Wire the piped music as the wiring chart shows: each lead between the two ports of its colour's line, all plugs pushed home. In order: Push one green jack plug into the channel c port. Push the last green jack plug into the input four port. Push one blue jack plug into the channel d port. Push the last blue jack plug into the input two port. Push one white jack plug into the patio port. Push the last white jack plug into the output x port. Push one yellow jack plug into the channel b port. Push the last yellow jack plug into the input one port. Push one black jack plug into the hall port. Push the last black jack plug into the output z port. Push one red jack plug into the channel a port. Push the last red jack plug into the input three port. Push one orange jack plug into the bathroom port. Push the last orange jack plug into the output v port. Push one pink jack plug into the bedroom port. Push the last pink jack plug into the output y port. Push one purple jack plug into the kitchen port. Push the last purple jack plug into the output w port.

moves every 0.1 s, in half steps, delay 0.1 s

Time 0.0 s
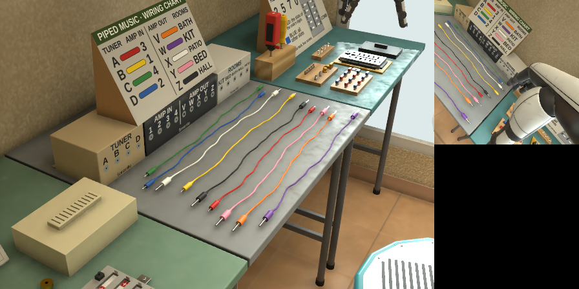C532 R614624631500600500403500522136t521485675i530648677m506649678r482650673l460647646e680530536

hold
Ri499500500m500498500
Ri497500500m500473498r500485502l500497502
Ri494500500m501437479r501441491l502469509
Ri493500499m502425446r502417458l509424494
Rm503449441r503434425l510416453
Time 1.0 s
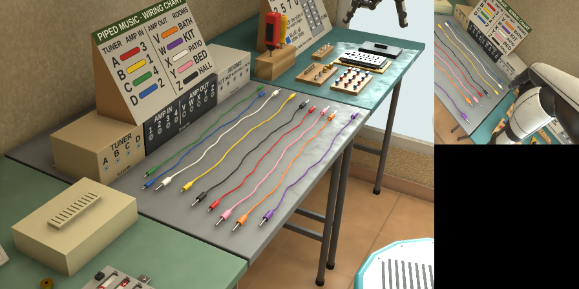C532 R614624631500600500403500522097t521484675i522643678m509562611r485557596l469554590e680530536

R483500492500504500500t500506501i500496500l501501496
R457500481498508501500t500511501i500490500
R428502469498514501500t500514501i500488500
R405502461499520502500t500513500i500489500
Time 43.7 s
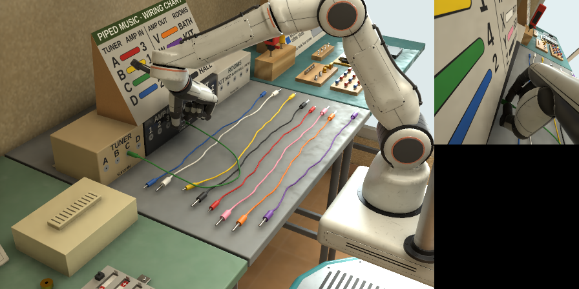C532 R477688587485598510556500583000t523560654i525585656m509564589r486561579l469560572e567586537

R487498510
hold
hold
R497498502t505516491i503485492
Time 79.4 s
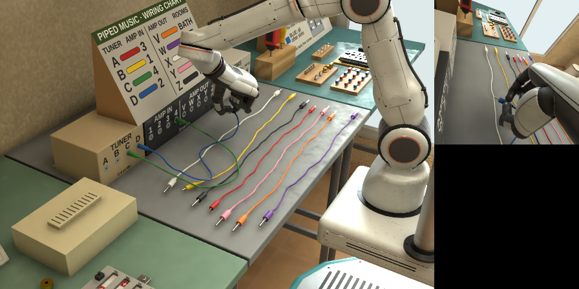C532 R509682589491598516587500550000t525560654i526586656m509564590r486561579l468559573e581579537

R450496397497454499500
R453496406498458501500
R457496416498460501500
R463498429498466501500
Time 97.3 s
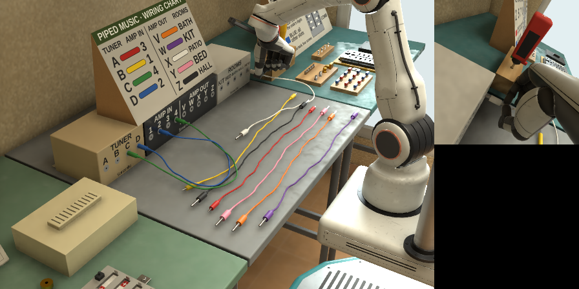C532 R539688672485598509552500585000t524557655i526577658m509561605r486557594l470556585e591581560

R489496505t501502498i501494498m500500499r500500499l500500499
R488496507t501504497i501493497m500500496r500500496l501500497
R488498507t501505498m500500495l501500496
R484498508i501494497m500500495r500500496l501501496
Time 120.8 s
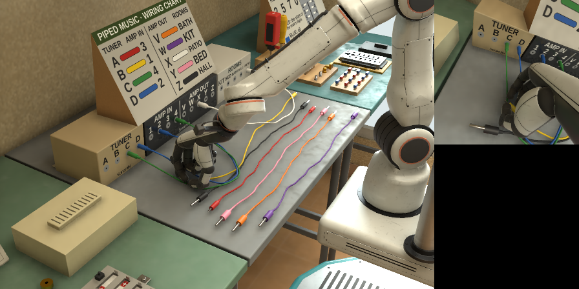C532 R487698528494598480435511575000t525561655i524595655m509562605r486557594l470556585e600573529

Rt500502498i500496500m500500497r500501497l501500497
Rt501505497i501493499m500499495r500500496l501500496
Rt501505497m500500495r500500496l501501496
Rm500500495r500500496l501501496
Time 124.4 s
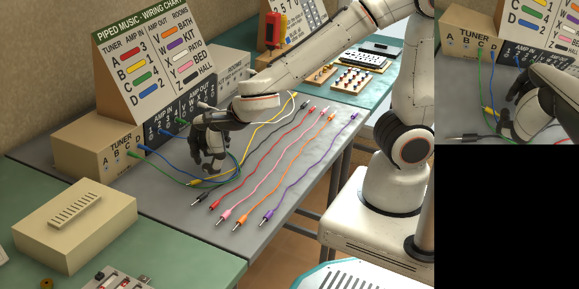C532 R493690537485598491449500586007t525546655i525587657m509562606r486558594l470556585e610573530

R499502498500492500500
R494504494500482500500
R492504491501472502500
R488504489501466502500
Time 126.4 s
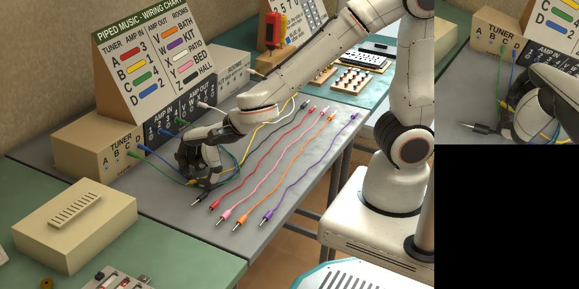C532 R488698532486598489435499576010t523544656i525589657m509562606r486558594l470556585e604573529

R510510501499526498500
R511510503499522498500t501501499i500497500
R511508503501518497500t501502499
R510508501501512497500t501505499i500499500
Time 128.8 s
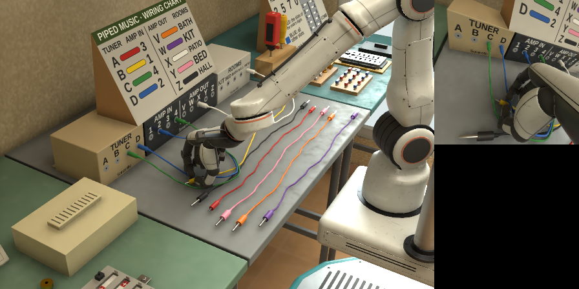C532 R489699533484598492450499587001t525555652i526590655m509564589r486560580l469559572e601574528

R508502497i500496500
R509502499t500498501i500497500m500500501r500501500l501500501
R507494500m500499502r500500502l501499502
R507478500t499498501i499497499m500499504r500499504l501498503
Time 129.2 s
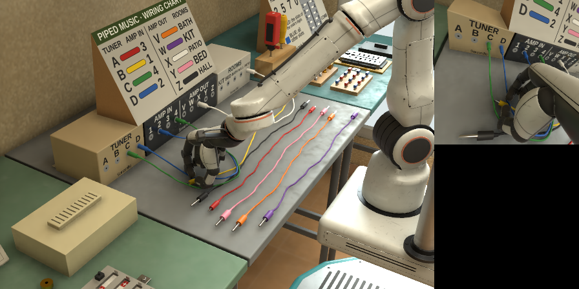C532 R490698533485598492450499587003t525553653i525590657m509564590r486561580l469559573e601573528

R516466507t499493501i499497500m500498514r500497512l501497510
R533466522l501497509
R541474531500498500500
R525488522m499500503r500500503l500500503
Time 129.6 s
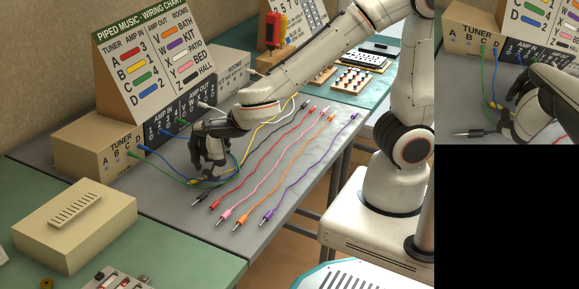C532 R494692536485598492450500587006t524547654i525587657m509562603r486558592l470556583e608573529

Rr500499502
hold
hold
R519496516
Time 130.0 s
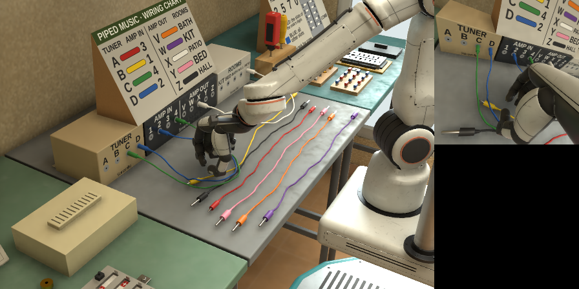C532 R496692537485598492450500586007t524546654i525587657m509561605r486557594l469556585e612573530

R537492529
R541492531
R532494525500498500500
R518498514
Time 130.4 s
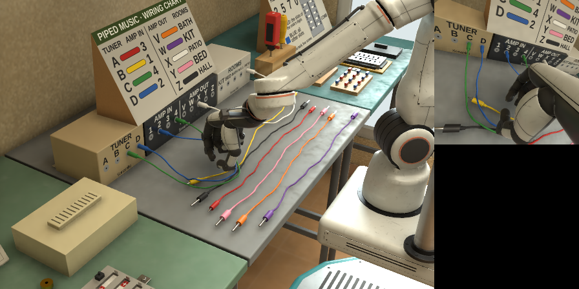C532 R503691542484598491450500586007t524546654i525587657m509561605r486557594l470556585e619573531

hold
hold
hold
R488510491500506500500
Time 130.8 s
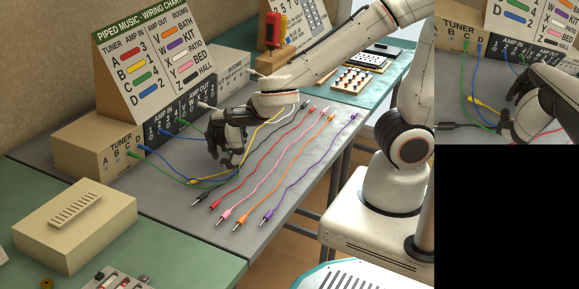C532 R504690543485598491449500586007t524546654i525587657m509561605r486557594l470556585e622573531

R475522483500510500500
R474532481499510498500
R480532487500508500500
R490528492500504500500
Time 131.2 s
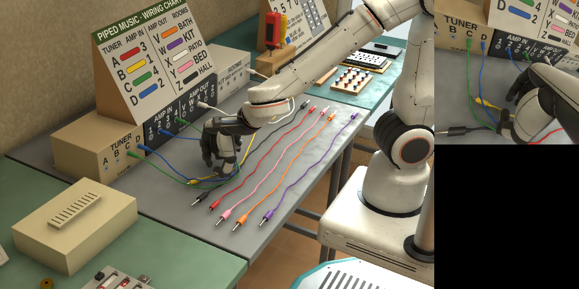C532 R499696540485599492455500589007t524546654i525587657m509561605r486557594l470556585e613573530

R498522497i501500500
Ri500499500
Ri500499500
R501502502i499500500
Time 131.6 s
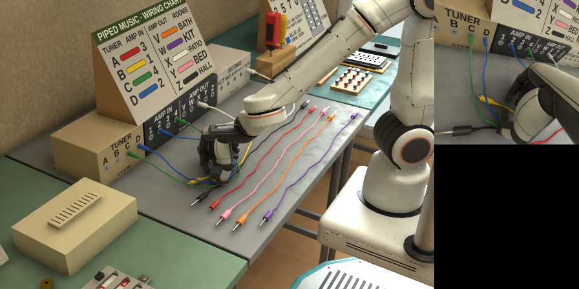C532 R498699540485599492456500590007t524546654i525587657m508561605r486557594l470556585e608573529

Rt500503500i500497500
Rt500505500i500495500
hold
Ri501495500
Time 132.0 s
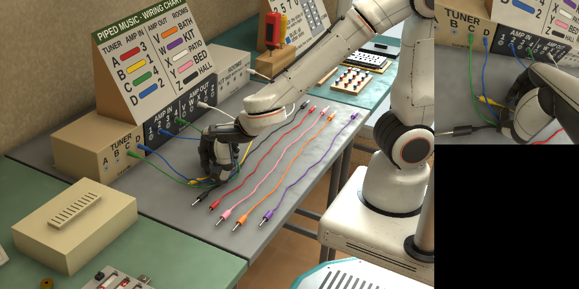C532 R498699540485599492456500590001t524549654i525583657m509561605r486557594l470556585e608573529

Rt500503500i501495500
Ri500495500
Rt500503500i500495500
Rt500504500i500495500
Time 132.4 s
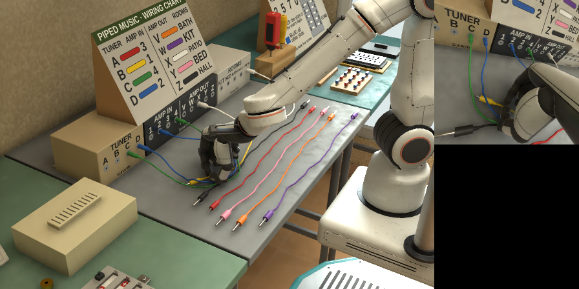C532 R498699539485599492456500590000t524552654i526578657m509561605r486557594l470556585e608573529

Ri501495500
Rt500504500i501495499m500501501
Rt500504500i501495499
hold
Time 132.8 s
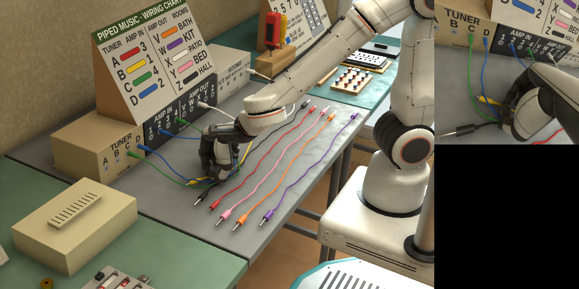C532 R498699540485599492456500590000t525555655i527574657m509562605r486557594l470556585e608573529

Rt500501499i500498499
Rt500504498i500495497m500500498r500501497l501500498
Rt500507497i501493496m500499495r500500496l501500496
Rt501508497i502492496r500500496
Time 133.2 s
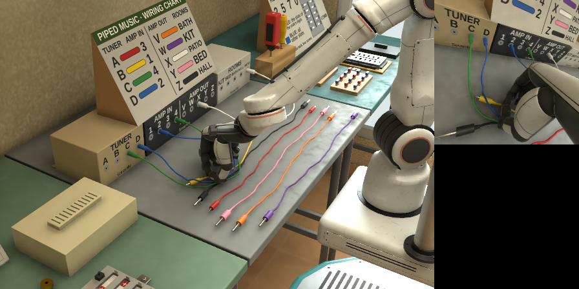C532 R498699540485599492456500590000t525555654i527573657m509562603r486557591l470556583e608573529

Rm500500495r500500496l501501496
Rm500500495r500500496l501501496
R501502502m500500496r500501496
Rm500500496r500501496l500501497
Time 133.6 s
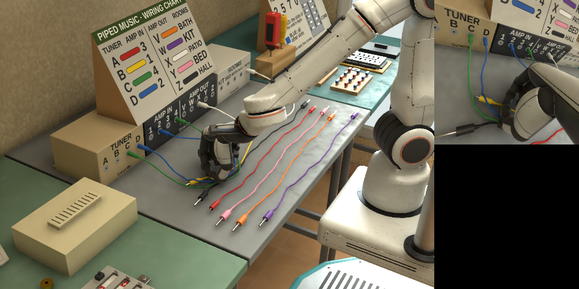C532 R499699540485599492456500590000t525555655i528573657m509561596r486557586l470557578e608573529

Rm500500496r500501496l500501497
R502500503m500500496r499501496l500501497
R508496516500494500500m500501496r499501497l500501497
R513492532500490500500r499502498
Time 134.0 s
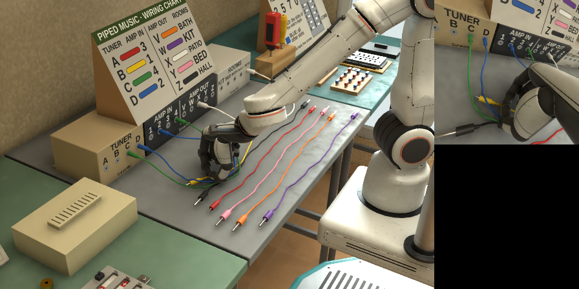C532 R499699541485599492454500589000t525555655i528573657m509562591r486558581l469559574e609573530

R519492545500486500500m500502498r500502498l500501498
R519496549501486502500t500508496
R516502542501488502500r500502499
R512504530500490500500
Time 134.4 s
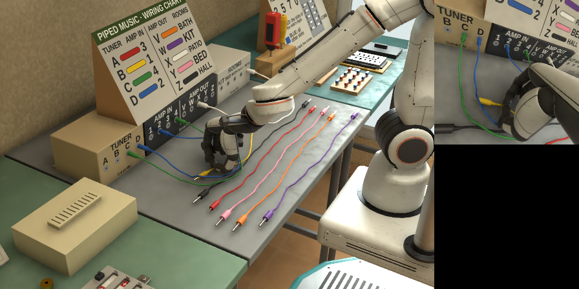C532 R502699550486598490445500584000t525555655i528573657m509564589r486560579l469560572e616573530

R508504516t500504497i500497496m500499503r500499502l501499502
Rt499497499i498507498m500499508r500497509l501497507
Rt499491501i497513500m500497512r500498508l502496509
Rt500490501i498512501m500499508r500498510l501498509
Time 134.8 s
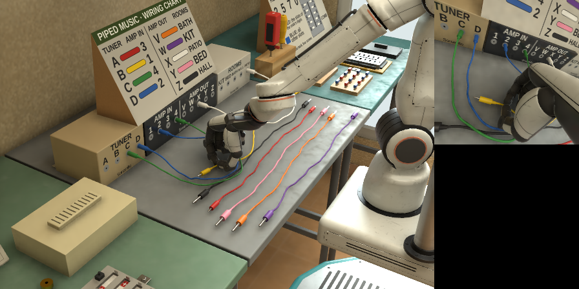C532 R503699552486599490443501582000t525552654i526580656m509561598r486558587l470556579e616573530

Rt500494501r500499507
Rt500497500m500500503r500500503l500500503
Rm500500503r500500501
R500498500t500498500m500500503
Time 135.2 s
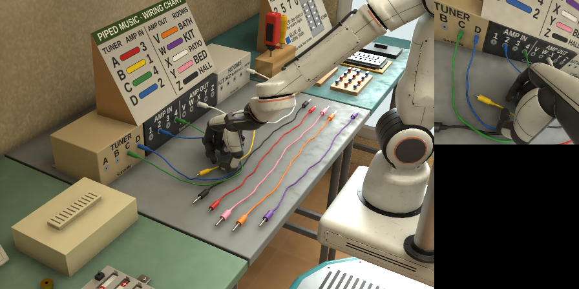C532 R503699552486599490444501583007t525546654i525587657m509561603r486557593l470555584e616573530

R500484500t500500501m500501502
R500470500t500501500
R494462494t500501500
R486464490
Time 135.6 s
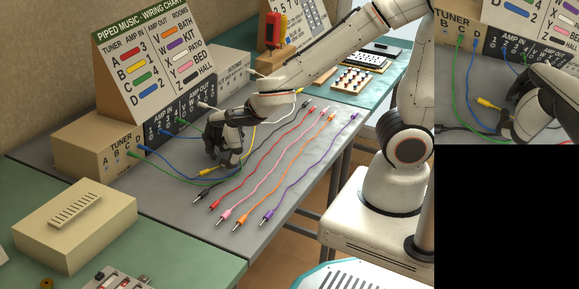C532 R503694551486598490444500583007t525546655i525588657m509561605r486557593l470555584e620573530

R480472487
R477482486
R485492491
R496498498
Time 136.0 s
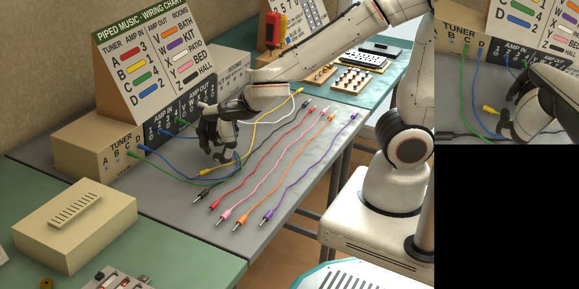C532 R498690548486599490444500583007t525546655i525588657m509562605r486557593l470555584e618573530

hold
hold
R494512490501498502500
R486526478501496502500
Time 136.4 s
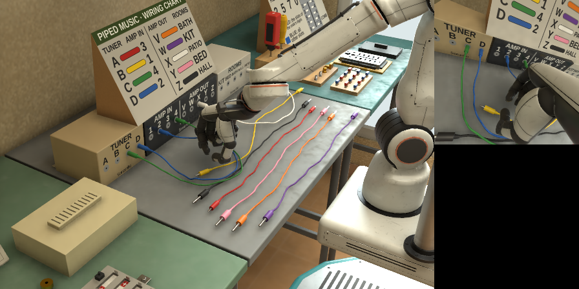C532 R498691548486599490443500582007t525546655i525588657m509562605r486557593l470555584e617573530

R485536476500494500500
R488534481
R494528490498498501500
R500520496
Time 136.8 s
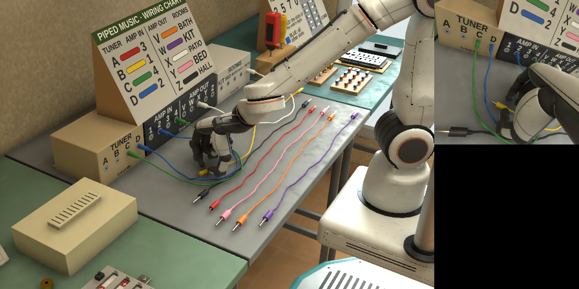C532 R495698543486599490441500581007t525546655i525588657m509562605r486557593l470555584e610573530

R503512501
hold
hold
Rt500502501i500498501
Rt500504500i500495500
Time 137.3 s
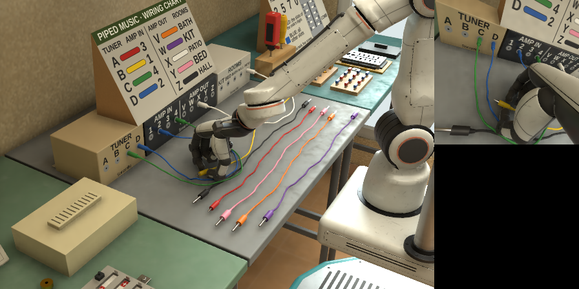C532 R495699543486598489441500581006t525547654i525587656m509562605r486557593l470555584e609573530

hold
Rt500503500i501495500
Ri501496501
Rt499502501i500496501
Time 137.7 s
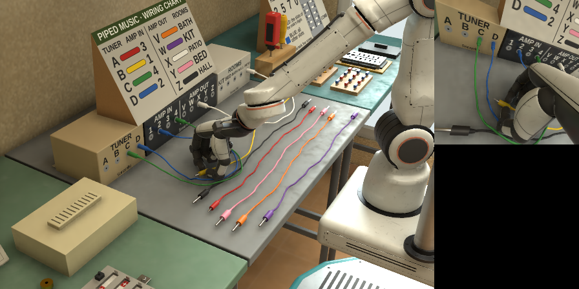C532 R495699543486598489441500581000t525551654i526581656m509562605r486557593l470555584e609573530

Rt500498500i499500500
Rt500501499i500498498m500500499r500500499l500500499
Rt501504498i501496497m500500495r500500496l501500496
Rt500506498i501494497
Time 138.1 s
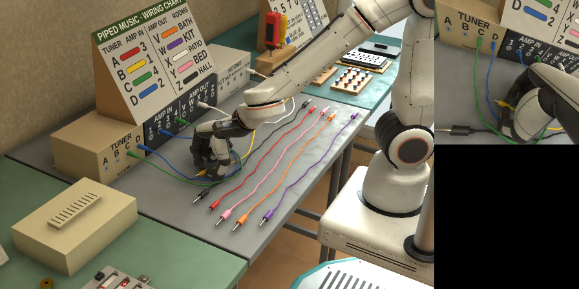C532 R495699543486598489441500581000t525551653i526580656m509562604r486557593l470555584e609573530

Ri501495498m500500495r500500496l501501496
Rt500506498i501494498m500500496r500500496l501501496
Rm500500496r500500496
Rm500500496r500501496l500501497
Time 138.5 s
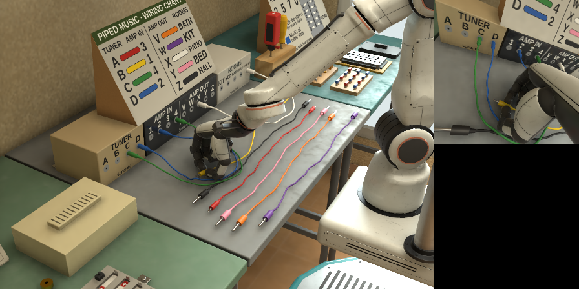C532 R495699543486598489441500581000t525552653i526579656m509562597r487557586l471556578e609573530

Rm500500496r499501496l500501497
R501498502t501508498i501493497m500500496r499501496l500501497
R505482504t501511496i502490495m500501496r499501497l500501497
R508462505i502489494r500502498l500501498
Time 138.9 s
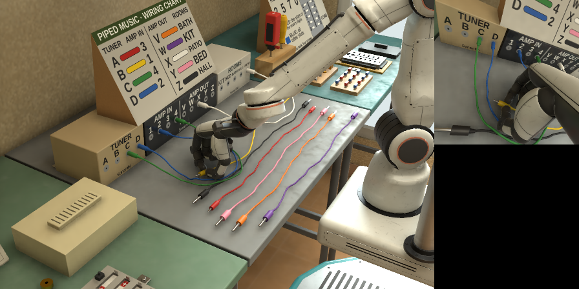C532 R495699543486598489441500581000t525552654i526578656m509562592r486558582l470558574e609573530

R503438498501502502500t501512495i502488494m500502498l500501499
R493426481500504500500r500502499l500501499
R469434446499510498500m500501499r499502499
R450454416499514498500t502511495r499502499
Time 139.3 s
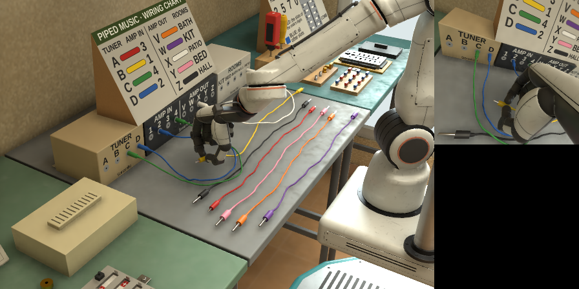C532 R494686541485598490443500582000t524553654i526578656m509564589r486560580l469559572e617573530

R438468397499518498500
R436472394499518498500
R436474394499518498500
R435474392498518501500
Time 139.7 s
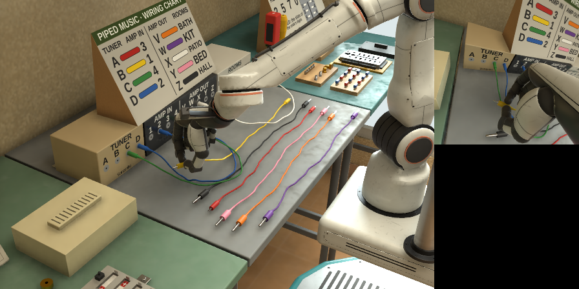C532 R481679520484599493455499589000t524553654i526578656m509564589r485561580l469559572e603573527

R435474392498518501500
R434474395497518499500
R434474395497518499500
R437476395498518501500
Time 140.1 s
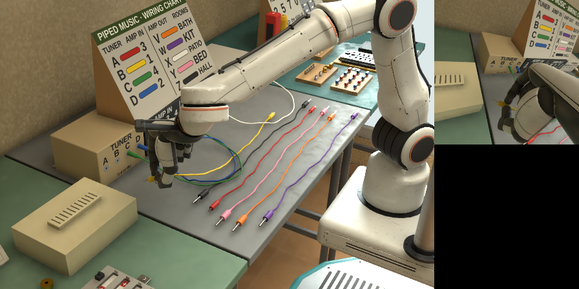C532 R465672494484599496470499595000t524553654i526578656m509564589r485561580l469559572e579581512

R441476402498516501500
R448478412497516502500
R457476430497516502500
R470468448498516501500
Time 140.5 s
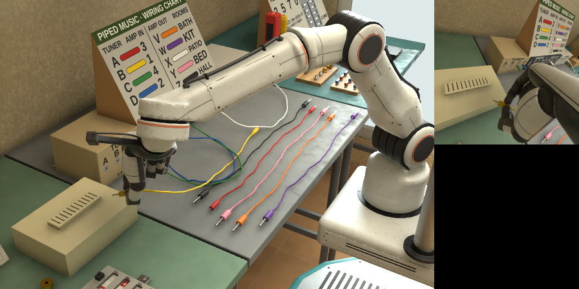C532 R454667475483599498483499599000t524553654i526578656m509564589r485561580l469559572e563594499

R479462463498516501500
R484458470498518501500
R489456479498520501500
R505446504498524501500
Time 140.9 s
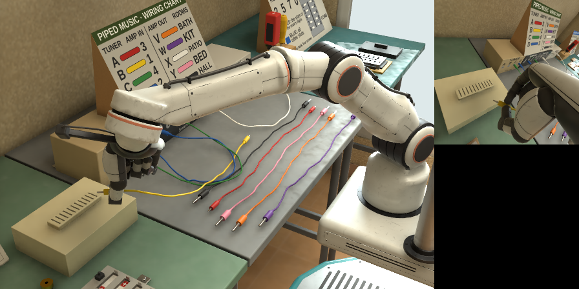C532 R450658469482598500497500600000t524553654i526578656m509564589r485561580l469559572e554607492

R519436531500526500500
R525446548500528500500
R529486562502528499500
R531520577505528497500
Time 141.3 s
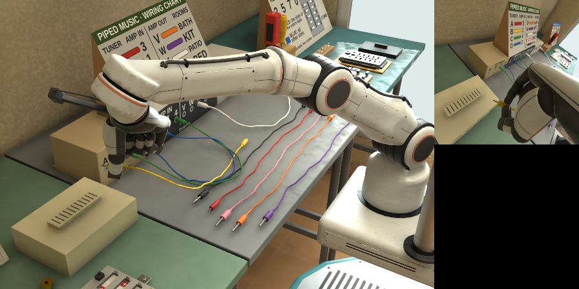C532 R454649477482598503517500599000t524553654i526578656m509564589r485561580l469559572e553607494

R532544586507526496500
R533562590508524497500
R534572592508522497500
R534574592507522496500
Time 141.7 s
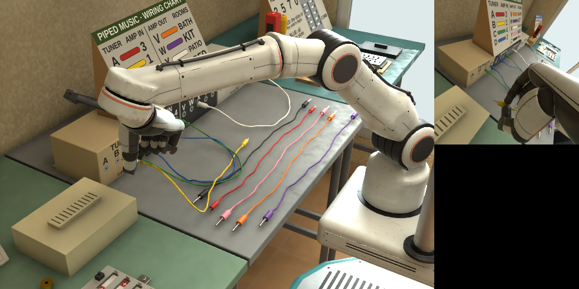C532 R461662496484598511534495594000t524553654i526578656m509564589r485561580l469559572e557598502

R532570586507522496500
R530564578507520496500
R525552567507516496500
R519544557505514497500
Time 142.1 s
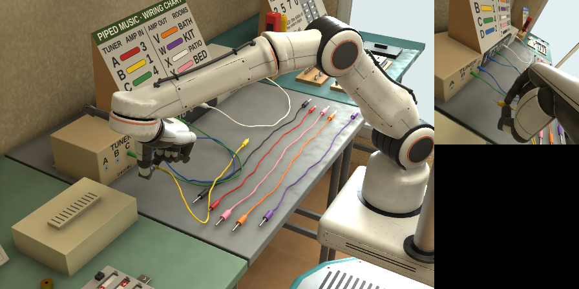C532 R467676513489598517547490588000t524553654i526578656m509564589r485561580l469559572e558595508

R509538544503512498500
R498532534
R496518519502502499500
Rt502509496i502490495
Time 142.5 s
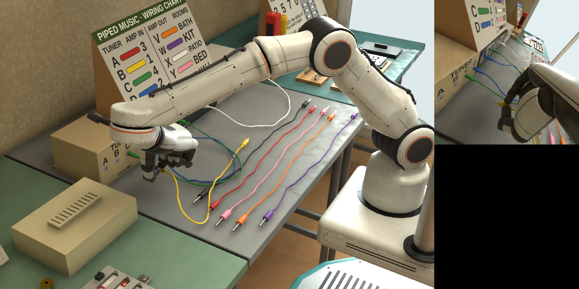C532 R467683521491598519552488585000t524553654i526578656m509564589r485561580l469559572e555597510

Rt502508496i502491495
R502498499500500500500t501504498i501495497m500500499r500501499
hold
R501498502
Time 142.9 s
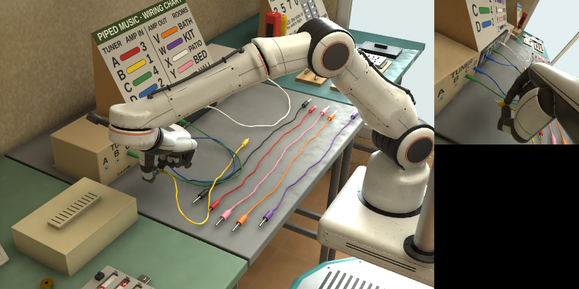C532 R467683521491598519552488585000t525553654i526578656m509564588r486561579l469559572e555597510

hold
R486502511500502500500
R462510526501504502500
R443518538501506502500t501506498i501494497m500500501
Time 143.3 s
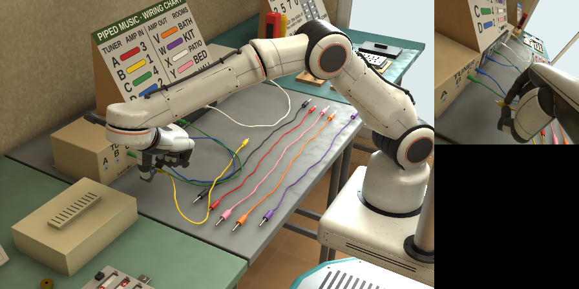C532 R463684523491598520553488584000t525553654i526578656m509564588r486562579l469559572e551600510

R437520542501506502500t501507497i501493496
R440514540t502508496i502491495
R450506533t502510496i502490495
R467500523t502511495i502489494
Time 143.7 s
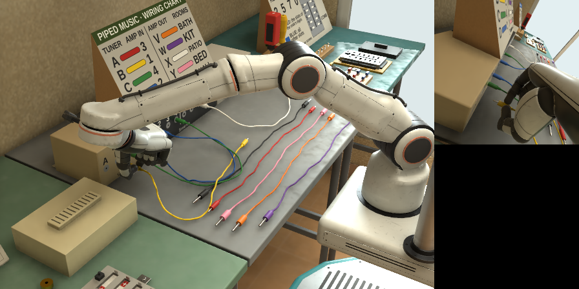C532 R450687531492598520555487582000t525553654i526578656m509564589r486562579l469559572e541613512

R481498514499500503500t501512495
R486496508i502489494
R490496506t501509496i502491495
Rt501505498i501494497m500500499
